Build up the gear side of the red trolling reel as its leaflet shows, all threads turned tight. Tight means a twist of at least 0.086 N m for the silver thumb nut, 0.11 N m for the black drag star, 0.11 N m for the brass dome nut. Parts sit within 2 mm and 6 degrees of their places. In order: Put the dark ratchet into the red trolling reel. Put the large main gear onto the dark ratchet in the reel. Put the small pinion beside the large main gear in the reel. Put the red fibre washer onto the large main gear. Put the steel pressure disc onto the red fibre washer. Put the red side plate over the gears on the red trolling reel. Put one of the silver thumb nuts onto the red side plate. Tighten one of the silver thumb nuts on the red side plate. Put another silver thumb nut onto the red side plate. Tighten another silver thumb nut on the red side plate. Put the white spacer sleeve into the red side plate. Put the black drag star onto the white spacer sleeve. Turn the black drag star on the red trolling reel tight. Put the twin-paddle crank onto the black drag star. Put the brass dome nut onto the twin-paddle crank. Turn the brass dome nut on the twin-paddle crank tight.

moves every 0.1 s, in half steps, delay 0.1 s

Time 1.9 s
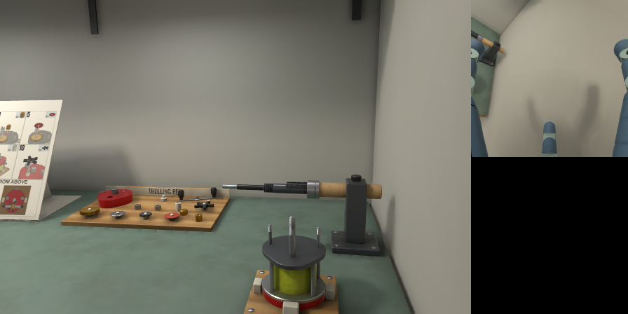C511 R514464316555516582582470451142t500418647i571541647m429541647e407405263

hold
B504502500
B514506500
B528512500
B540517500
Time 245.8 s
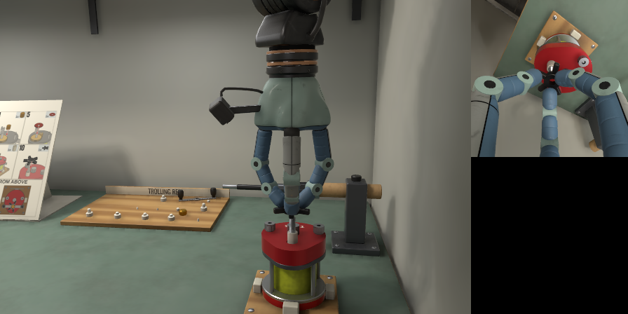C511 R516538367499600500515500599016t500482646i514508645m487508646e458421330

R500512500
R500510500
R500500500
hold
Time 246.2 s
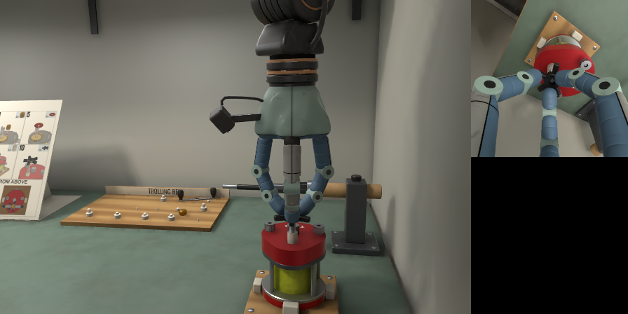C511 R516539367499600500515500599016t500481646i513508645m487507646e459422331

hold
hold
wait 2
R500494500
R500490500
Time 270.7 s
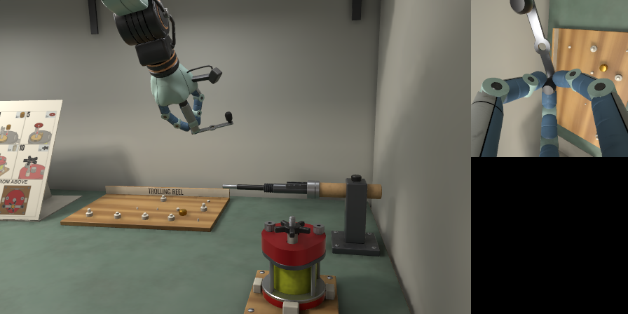C511 R478521457527577558444561444010t500488646i511506646m488506646e439426351

R535458399498506490500
R536476393487508494500
R535492390479510496500
R534504392475512501500
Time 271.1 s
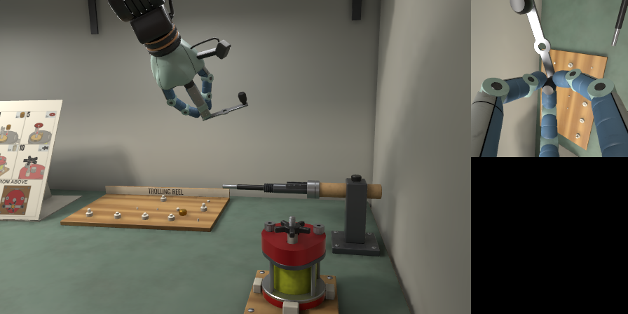C511 R486515434534579552444561444010t500488646i511506646m488506646e436415335

R532510391471514504500
R532516391470516505500
R535518390471518510500
R538520392471518513500t500511495m516492491
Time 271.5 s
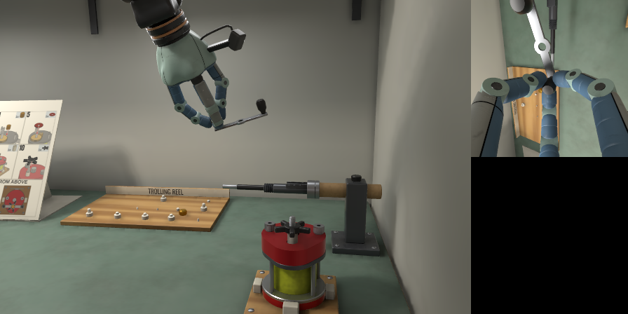C511 R493517409535588532435547440010t500488646i511506646m488506646e436412327

R538520392475518514500
R541522391481520515500
R543526392487522518500
R537534407491520513500
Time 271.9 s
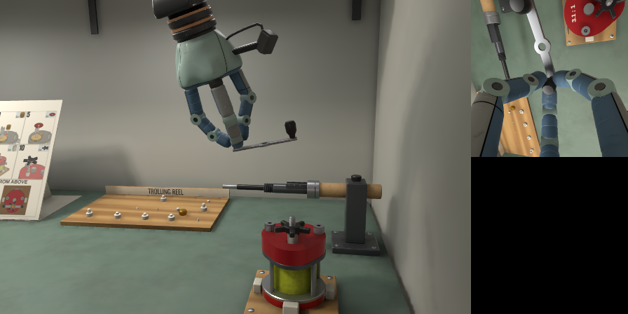C511 R501522385528595515423531445010t500488646i511506646m489507646e437411323

R533540420496518509500
R522544442497514505500
R514544462499508502500
R509536482500504500500
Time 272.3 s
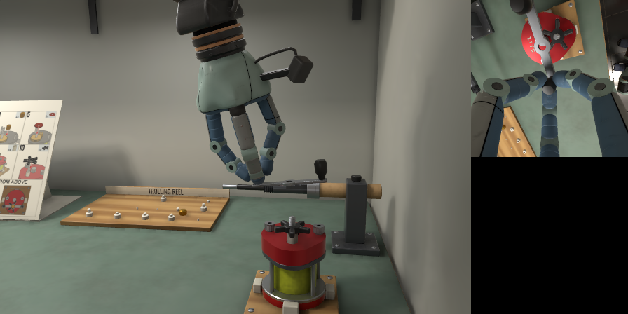C511 R506531371524596511416527453010t500488646i511506646m489507646e441412323

R504526493
R501512498
hold
hold
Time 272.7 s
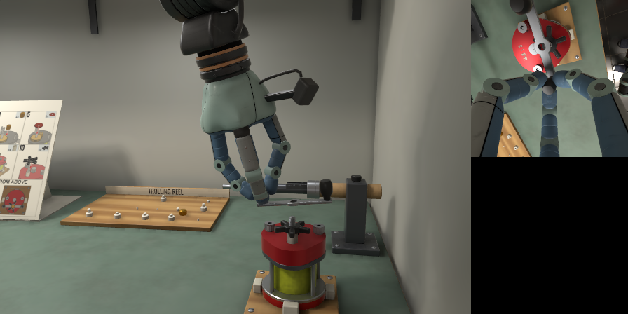C511 R507535370524596511416527454010t500488646i511506646m489507646e443413324

hold
R498502499502500501500
R499506497503500504500
R499508497
R500510500
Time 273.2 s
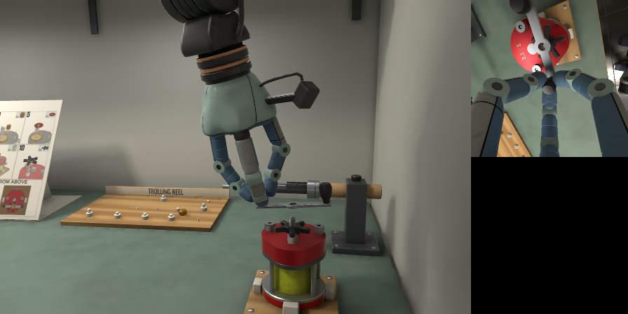C511 R507536370523597512415526454010t500488646i511506646m489507646e444413324

R500510500
R500510500
R500510500
R500510500
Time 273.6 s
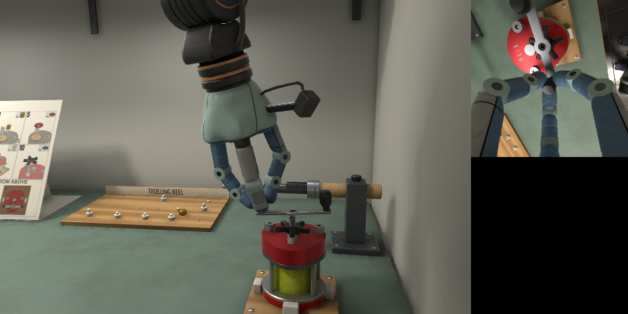C511 R507538370523597512415526454010t500488646i511506646m489507646e445414325

R500510500
R500510500
R500508500
R500498500
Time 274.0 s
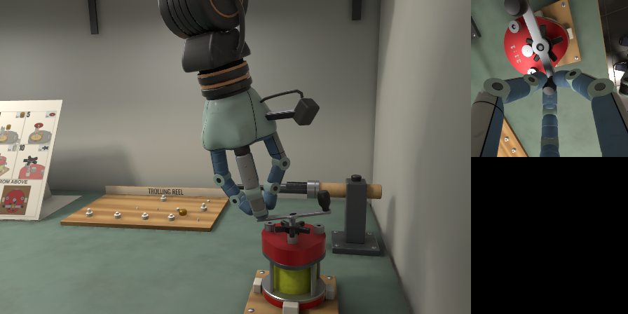C511 R506540370523597512415526454009t500488646i511506646m489507646e446414326

hold
hold
hold
hold
hold
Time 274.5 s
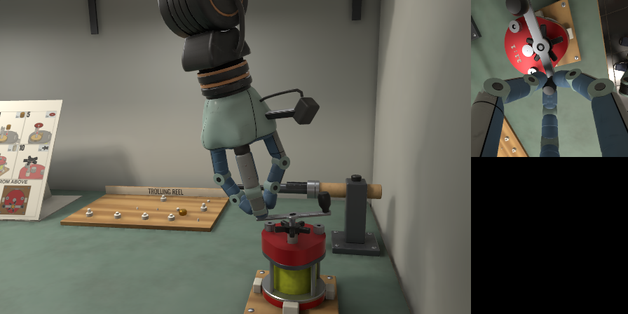C511 R506539370523597512415526454010t500488646i511506646m489507646e446414326

Rt500508496i487492493m513493493
Rt500503499i495497498m505497498
Rt500499500i501500500m499500500
Rt500497500i502501500m498501500
R500502500
hold
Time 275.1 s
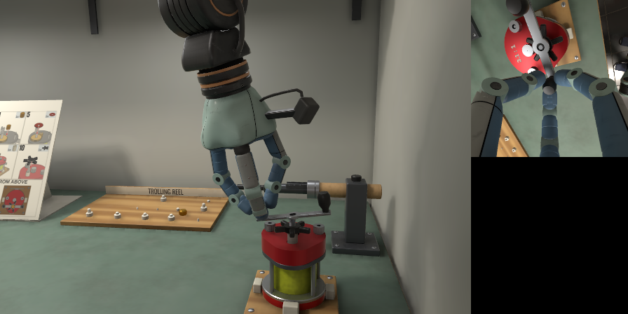C511 R506540370523597512415526454015t500485646i513508647m486508647e446414326

hold
hold
hold
hold
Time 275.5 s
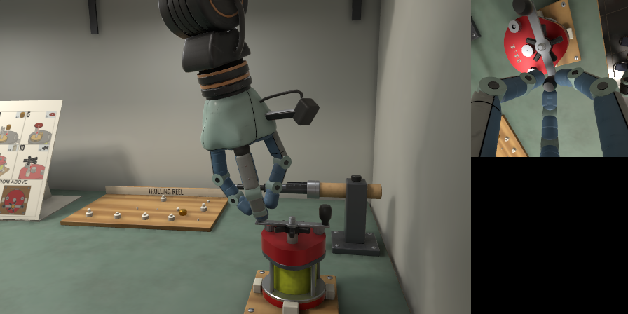C511 R506540370523597512415526454015t500485646i514508647m486508647e446414326

Rt500495500i505503500m495503500
Rt500494500
R500498500t500494500i505503500
Rm497501500
hold
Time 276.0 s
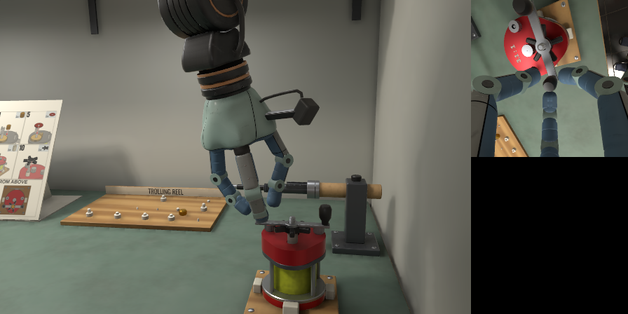C511 R506539370523597512415526454026t500479646i519510646m482511647e446414326

hold
R499496502
R498482504
R497464505
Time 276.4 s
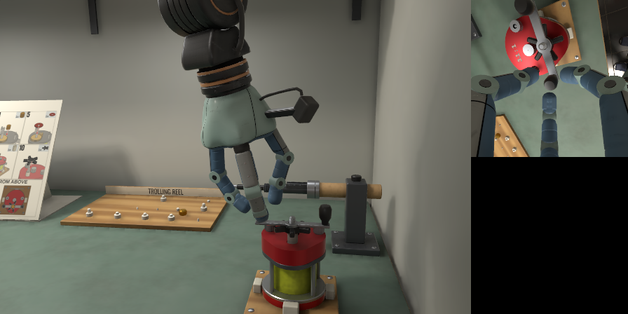C511 R506538370523597512415526454028t500478646i519511647m481511646e445413325

R493444514504498497500
R487428527507496495500
R479416543519500489500
R471410557530504484500
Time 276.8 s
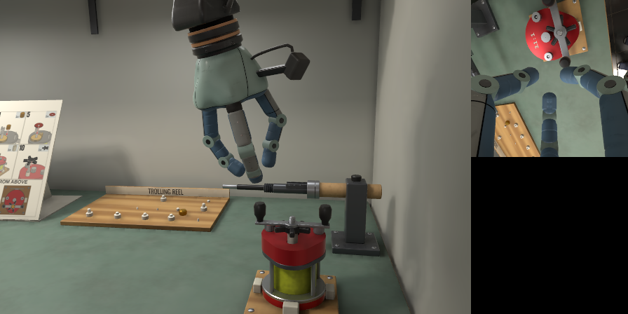C511 R504523377527594519417533455028t500478646i519511647m481511646e436409319

R466414568539508484500
R463424573545512486500
R461442583547516496500
R455460594546518507500
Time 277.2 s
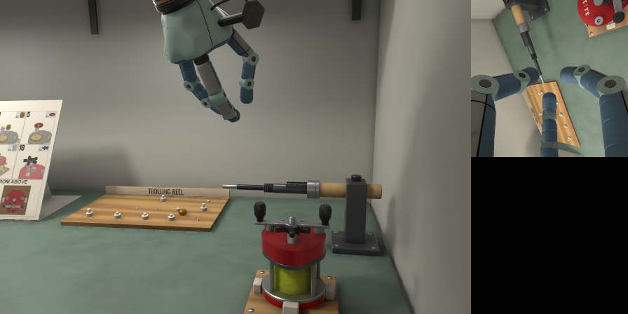C511 R496506394539581544418552477028t500478646i519511647m480511647e426406310

R455492600531520522500
R453520604519524534500
R457542595506526541500
R461556583497528541500
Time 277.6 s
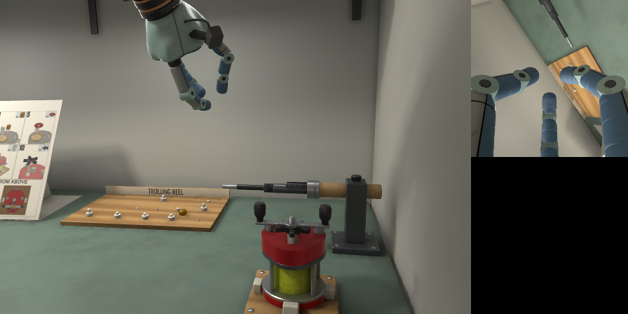C511 R486508415530581550406534501029t500478646i519511647m480511647e432409320

R465562574489528539500
R469564572485530539500
R472564571479532537500
R474566570477532533500
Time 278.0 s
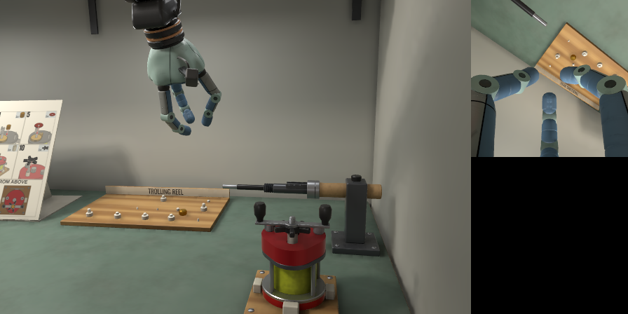C511 R479522431515593534403508521029t500478646i519511647m480511647e439419341

R474572574472530529500
R473576581470530525500
R475582581471528519500
R479584579474524512500
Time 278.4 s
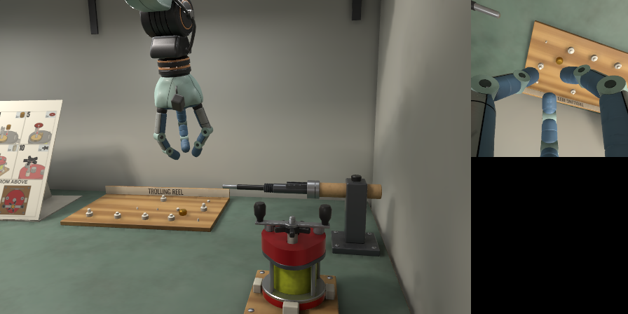C511 R473539447503599510410498543029t500478646i519511647m480511647e445441365

R482584567481516506500
R486578551489510504500
R490568533
R496554518
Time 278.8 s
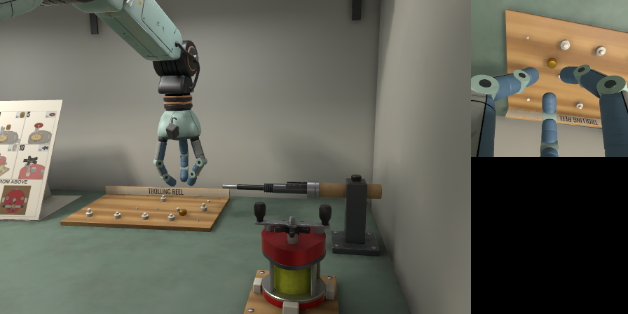C511 R469556458500600499414500551029t500478646i519511647m480511647e445466379

R498538508
R500526504
R501512503
hold
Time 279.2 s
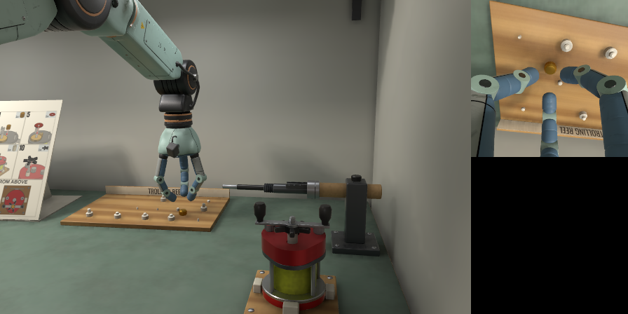C511 R469563459500600500414500551029t500478646i519511647m480511647e446470380

hold
R498514499
R497528501500502500500
R497534501
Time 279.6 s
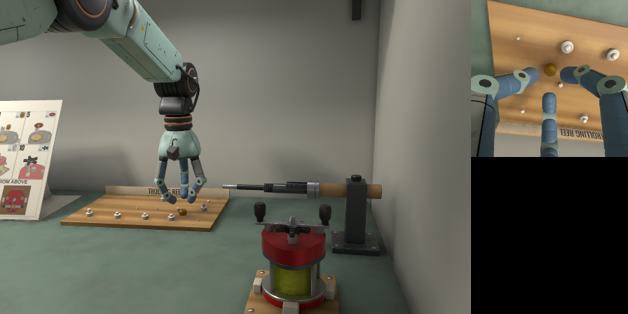C511 R469566459500600500414500551029t500478646i519511647m480511647e446472381

R498532499500502500500
R500518500
R500506500
hold
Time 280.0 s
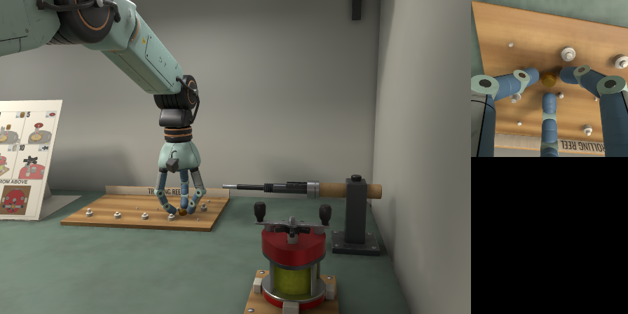C511 R469570459500600499415500552029t500478646i519511647m480511647e446474381

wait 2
R500502500
R500504500
R500506500
R500506500
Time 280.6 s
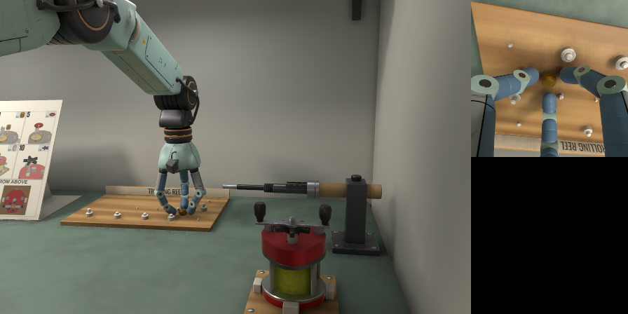C511 R469571459500600500415500552029t500478646i519511647m480511647e446475382

R500506500
R500506500
R500500500
hold
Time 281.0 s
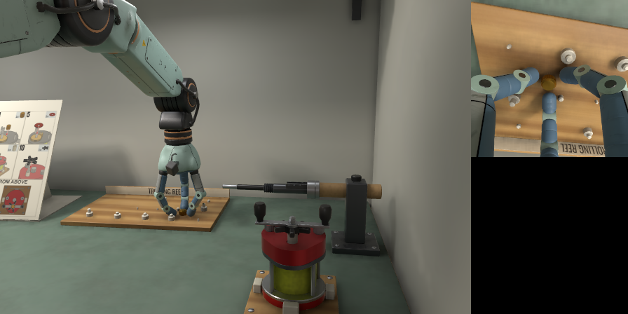C511 R469571459500600500415500552028t500478646i519511646m480511646e446475382

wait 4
Rt500504500i496498500m504498500
hold
Rm504498500
Rt500504500i496498500m504498500
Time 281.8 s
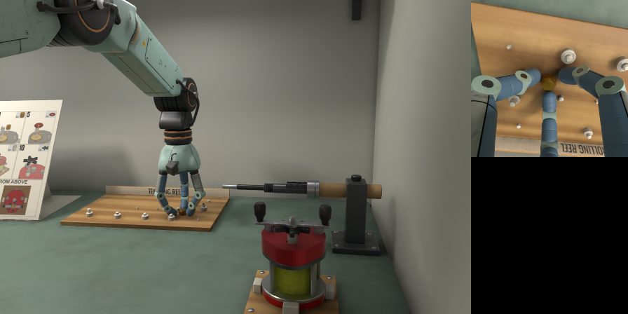C511 R469571459500600500415500552022t500481646i517509646m483509646e446475382

Ri496498500m504498500
Rt500504500i496498500m504498500
Rt500504500i496498500m504497500
Rt500501500i498499499m503498499
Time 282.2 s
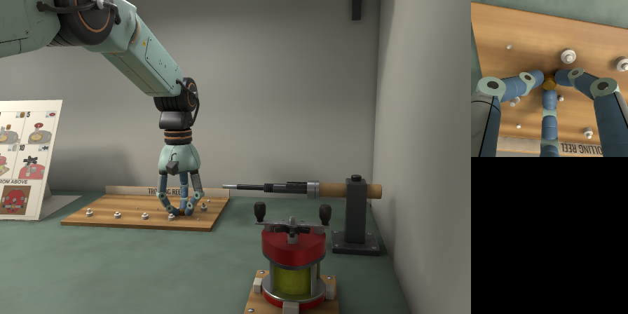C511 R469571459500600500415500552015t500484647i514508647m486508647e446475382

Rt500504498i494496496m507496496
Rt500505497i492495495m509495495
Rt500506497
R500496500i492497496m507496496
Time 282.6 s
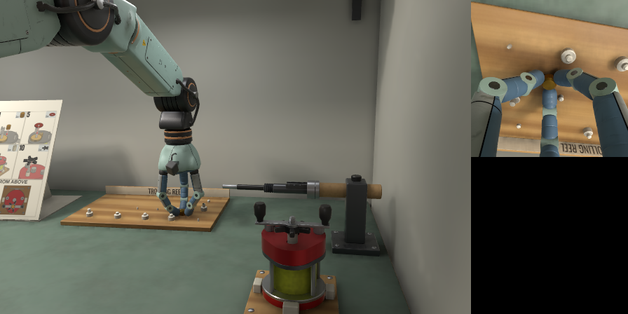C511 R469571459500600500415500552013t500485646i513506646m488507646e446475382

R500490500
R500484500
R500482500
R500478500
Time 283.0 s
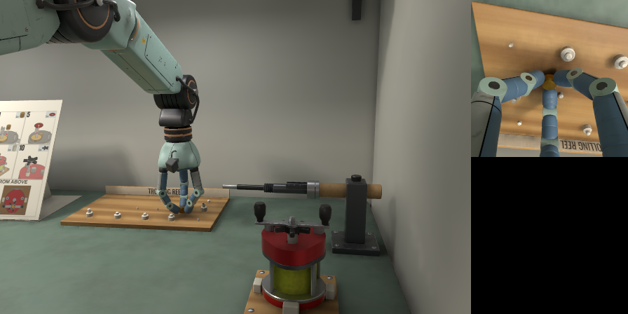C511 R469569459500600500415500552013t500485646i513507646m488507646e446473381

R500474500
R500474500
R500478500
R500488500i493497497m506495496
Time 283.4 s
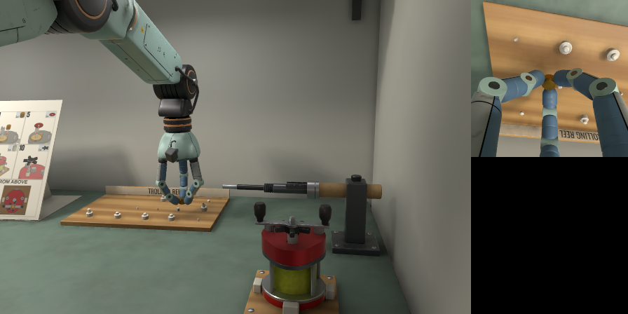C511 R469564459500600500415500552013t500485646i513507646m488507646e445470380

hold
hold
R502482496
R504464491
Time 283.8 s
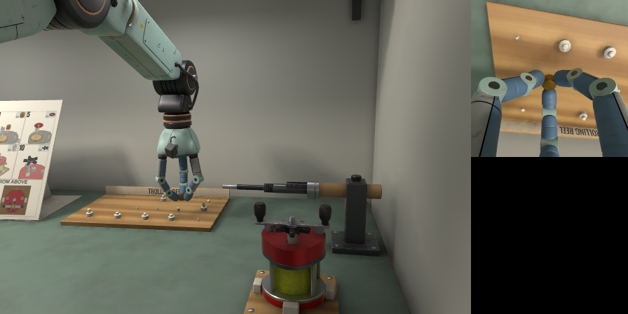C511 R469562459500600499415500552013t500485646i513507646m487507646e445469380

R509446478508502497500
R513434464520502496500
R517426448533502492500
R522428437543502486500
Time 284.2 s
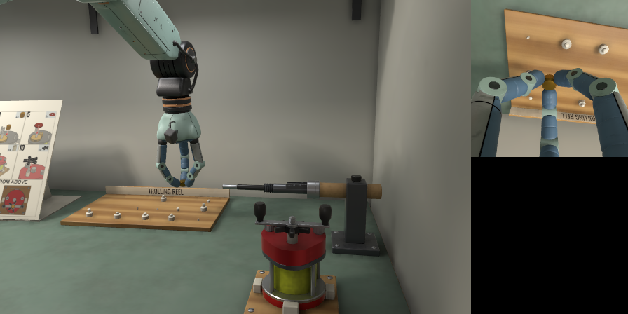C511 R471550453502599510415496553013t500485646i513507646m487507646e445446369

R524432429546500480500
R523440427542500478500
R530442421536500478500
R537444411524500478500
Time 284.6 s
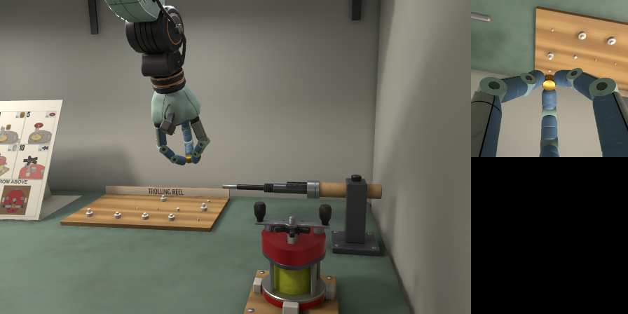C511 R477535439516589542414491551013t500485646i513507646m487507646e441423346

R548452403509502482500
R554464404497504487500
R561478405492504489500
R563490404487506489500
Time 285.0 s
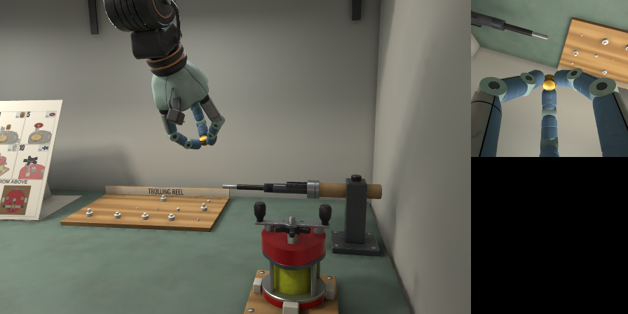C511 R488524418528583548414499552013t500485646i513507646m487507646e438413330

R564498402479508496500
R563502404470510505500
R560504411462510517500
R552508419459510524500
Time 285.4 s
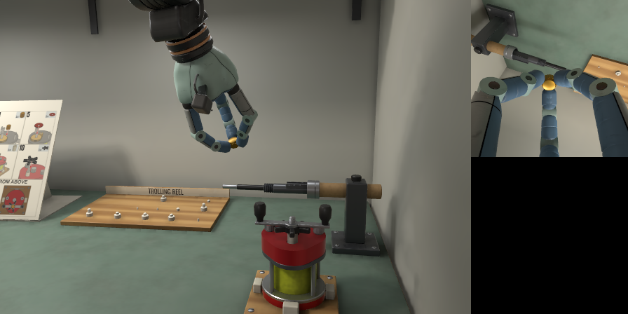C511 R501524397530590532417507556013t500485646i513507646m487507646e440412325

R550510422460512531500
R548514421462514535500
R545524424473514531500
R541534431483514525500t500506497i493496497m506496498
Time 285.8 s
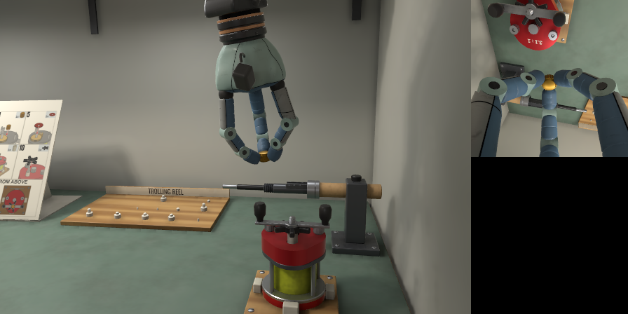C511 R511526379509599505421504561013t500485646i513507646m487507646e450417329

R530542448490512515500
R517544466495508506500
R508534484
R503524495500502500500
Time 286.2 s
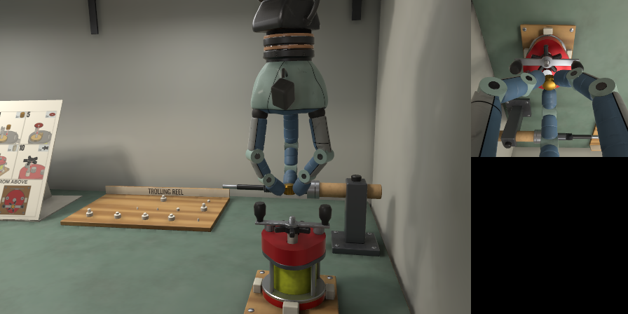C511 R516535368499600499425500567013t500485646i512507646m487507647e458421330

R501512498
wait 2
R500500500
R500502500m507495496
R499506502501500498500
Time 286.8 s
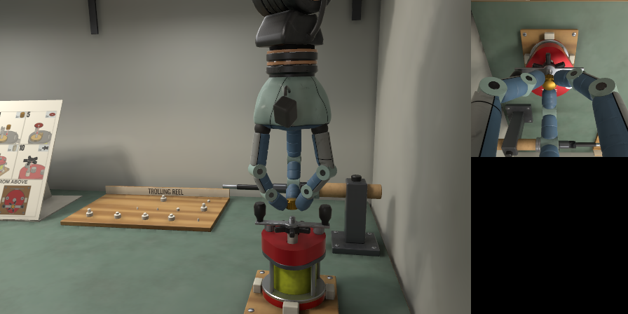C511 R516537368499600499426500567013t500485646i512507646m487507647e458421331

R499508502
R500508500
R500508500
R500508500
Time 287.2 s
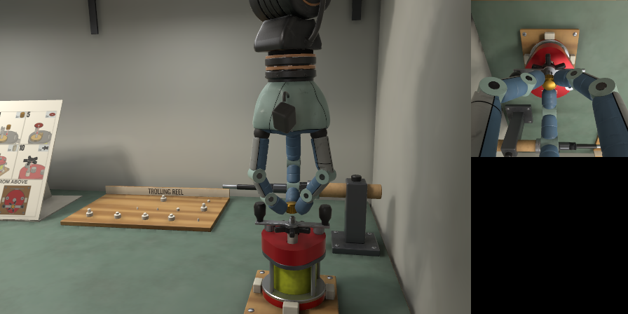C511 R516539368500600499426500567013t500485646i513507646m487507647e459422331

R500510500
R500510500
R500508500
R500508500
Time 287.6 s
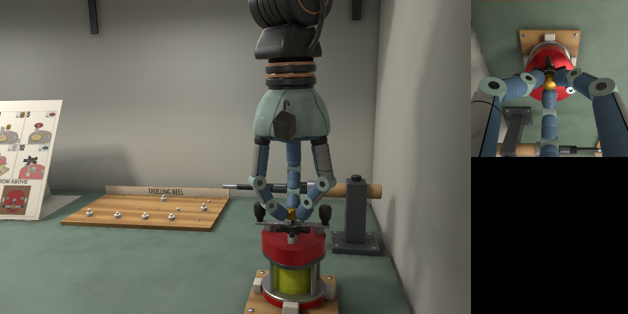C511 R517541368500600499426500567013t500485646i513507646m487507646e460423332

hold
R500500500
Rm506497497
hold
